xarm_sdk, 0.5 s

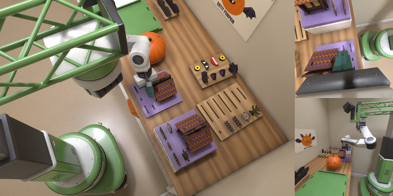R 510 16 146, 1 -42 -91, -100 -2 0, 5. Base. Camera 331 -333 1076, 16 33 -93, 90 -43 0
arm.set_servo_cartesian([509.7, 16.1, 146.2, -179.8, -24.8, -89.2])
arm.set_gripper_position(43)
base.move(0.0, 0.0, 0.0)

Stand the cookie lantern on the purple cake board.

arm.set_servo_cartesian([478.0, 54.2, 67.0, -180.0, -24.6, -89.1])
arm.set_gripper_position(0)
